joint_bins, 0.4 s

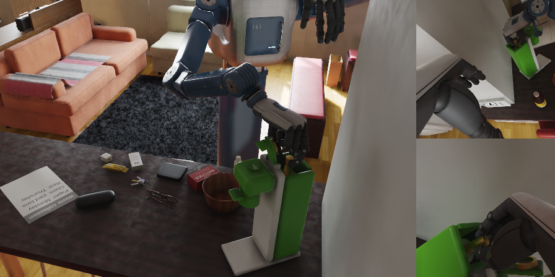R joints 65 26 -38 69 64 -63 -32, 1007 -188 386, 35 4 -94, 59 76 25, 12, tips 22 43 177, 36 79 179, 9 74 177, -14 61 79, -31 59 72. L joints 117 32 -79 116 85 -99 83, 603 27 635, 0 0 -100, -100 0 0, 136, tips 21 16 175, 30 -149 177, 6 -149 178, -18 -150 173, -40 -147 146. Torso joints 818. Camera 1801 -592 1033, -82 16 -55, 19 98 0

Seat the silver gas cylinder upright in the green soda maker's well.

127 128 128 129 128 129 128 0 128 128 128 128 128 128 128 128 128 128 128 128 128 128 128 128 128 128 128 128 128 128 255 128 128 128 128 128 128 128 128 128 128 128 128 128 128 128 128
